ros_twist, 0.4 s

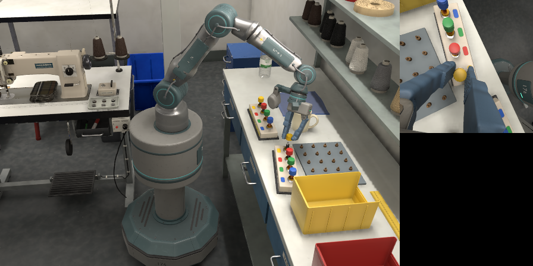R 529 -213 105, -19 -37 -91, -89 46 0, 24. Camera 357 -1580 1025, -10 82 -56, 99 12 0

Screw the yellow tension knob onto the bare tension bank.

twist: {linear: {x: -0.001, y: 0.002, z: -0.007}, angular: {x: 0.00, y: 0.00, z: 0.00}}
gripper: {position: 0.017}
